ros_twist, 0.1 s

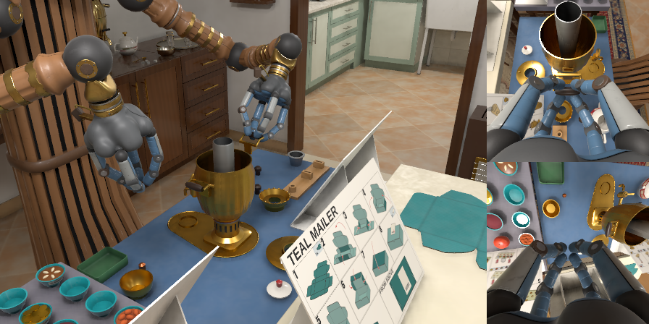R 606 -315 1040, 0 26 -97, 72 67 18, 13, tips 0 -16 179, 17 0 179, 0 17 179, -16 0 179. L 608 147 978, -1 -65 -76, -71 -53 46, 23, tips 0 21 178, 21 0 178, -1 -21 178, -21 -1 178. Base. Camera 1270 -900 1504, -50 74 -45, 83 55 -2

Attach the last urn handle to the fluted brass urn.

right_twist: {linear: {x: 0.000, y: 0.000, z: 0.000}, angular: {x: 0.00, y: 0.00, z: 0.00}}
right_gripper: {position: 0.013}
right_thumb: {thumb_x: 0.000, thumb_y: 0.000, thumb_z: 0.000}
right_index: {index_x: 0.000, index_y: 0.000, index_z: 0.000}
right_middle: {middle_x: 0.000, middle_y: 0.000, middle_z: 0.000}
right_ring: {ring_x: 0.000, ring_y: 0.000, ring_z: 0.000}
left_twist: {linear: {x: -0.014, y: -0.039, z: -0.009}, angular: {x: -0.09, y: -0.26, z: 0.00}}
left_gripper: {position: 0.008}
left_thumb: {thumb_x: 0.000, thumb_y: 0.000, thumb_z: 0.000}
left_index: {index_x: 0.000, index_y: 0.000, index_z: 0.000}
left_middle: {middle_x: 0.000, middle_y: 0.000, middle_z: 0.000}
left_ring: {ring_x: 0.000, ring_y: 0.000, ring_z: 0.000}
cmd_vel: {linear: {x: 0.000, y: 0.000}, angular: {z: 0.00}}
